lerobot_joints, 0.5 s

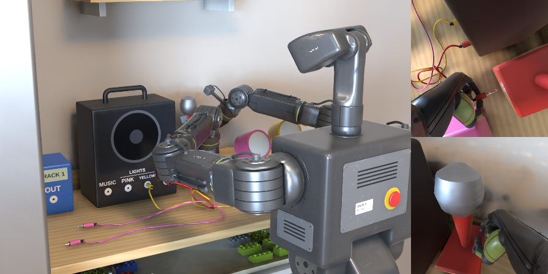R joints 89 19 -76 48 77 -53 46, 732 -87 109, 6 49 -87, 99 -12 1, 3, tips 18 34 106, 18 60 108, 7 44 74, -10 40 66, -22 39 59. L joints 84 3 -76 59 75 -89 156, 595 -66 33, 23 -67 -70, 7 -71 70, 2, tips 17 -35 106, 18 -57 108, 7 -46 63, -10 -43 55, -22 -42 51. Torso joints 352. Base. Camera -851 957 627, 80 -55 -25, -57 -82 0
{"right_j1.pos": 88.8, "right_j2.pos": 18.8, "right_j3.pos": -75.7, "right_j4.pos": 48.3, "right_j5.pos": 77.4, "right_j6.pos": -53.2, "right_j7.pos": 45.9, "right_grip.pos": 3, "right_thumb_x.pos": 17.8, "right_thumb_y.pos": 33.9, "right_thumb_z.pos": 106.2, "right_index_x.pos": 18.0, "right_index_y.pos": 60.3, "right_index_z.pos": 107.8, "right_middle_x.pos": 6.5, "right_middle_y.pos": 43.7, "right_middle_z.pos": 74.1, "right_ring_x.pos": -10.0, "right_ring_y.pos": 40.3, "right_ring_z.pos": 66.1, "right_little_x.pos": -21.5, "right_little_y.pos": 39.3, "right_little_z.pos": 59.5, "left_j1.pos": 84.4, "left_j2.pos": 2.7, "left_j3.pos": -75.9, "left_j4.pos": 59.4, "left_j5.pos": 74.8, "left_j6.pos": -88.8, "left_j7.pos": 156.4, "left_grip.pos": 2, "left_thumb_x.pos": 16.7, "left_thumb_y.pos": -34.7, "left_thumb_z.pos": 106.0, "left_index_x.pos": 18.4, "left_index_y.pos": -56.9, "left_index_z.pos": 108.3, "left_middle_x.pos": 6.7, "left_middle_y.pos": -45.7, "left_middle_z.pos": 62.5, "left_ring_x.pos": -9.9, "left_ring_y.pos": -43.3, "left_ring_z.pos": 55.4, "left_little_x.pos": -22.5, "left_little_y.pos": -42.3, "left_little_z.pos": 50.7, "t1.pos": 351.8, "forward.pos": 0.0, "left.pos": 0.0, "turn_left.pos": 0.0}

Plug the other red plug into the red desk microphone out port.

{"right_j1.pos": 86.0, "right_j2.pos": 17.2, "right_j3.pos": -74.7, "right_j4.pos": 44.7, "right_j5.pos": 78.6, "right_j6.pos": -51.5, "right_j7.pos": 41.2, "right_grip.pos": 3, "right_thumb_x.pos": 17.8, "right_thumb_y.pos": 33.7, "right_thumb_z.pos": 106.3, "right_index_x.pos": 17.9, "right_index_y.pos": 60.3, "right_index_z.pos": 107.6, "right_middle_x.pos": 6.5, "right_middle_y.pos": 43.7, "right_middle_z.pos": 74.2, "right_ring_x.pos": -10.0, "right_ring_y.pos": 40.3, "right_ring_z.pos": 66.2, "right_little_x.pos": -21.3, "right_little_y.pos": 39.4, "right_little_z.pos": 59.6, "left_j1.pos": 84.4, "left_j2.pos": 2.7, "left_j3.pos": -75.9, "left_j4.pos": 59.2, "left_j5.pos": 74.8, "left_j6.pos": -88.8, "left_j7.pos": 156.3, "left_grip.pos": 0, "left_thumb_x.pos": 18.8, "left_thumb_y.pos": -48.9, "left_thumb_z.pos": 98.7, "left_index_x.pos": 21.6, "left_index_y.pos": -42.6, "left_index_z.pos": 99.6, "left_middle_x.pos": 6.7, "left_middle_y.pos": -45.7, "left_middle_z.pos": 62.6, "left_ring_x.pos": -9.9, "left_ring_y.pos": -43.3, "left_ring_z.pos": 55.3, "left_little_x.pos": -22.2, "left_little_y.pos": -42.2, "left_little_z.pos": 50.9, "t1.pos": 351.8, "forward.pos": 0.0, "left.pos": 0.0, "turn_left.pos": 0.0}
